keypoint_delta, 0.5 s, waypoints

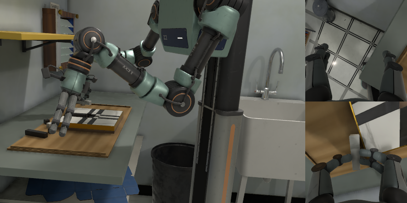R -339 336 1395, 0 100 0, -35 0 -94, 14, tips 0 -17 130, 12 14 131, -12 14 131. L -234 235 692, -28 92 -27, -36 16 92, 126, tips 0 75 145, 12 -74 147, -12 -74 147. Base. Camera 410, 1 22 97, 100 -6 0

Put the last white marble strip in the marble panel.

R503503377491499487511499511t500509496i500492497m500493498 L500500500 B500500500
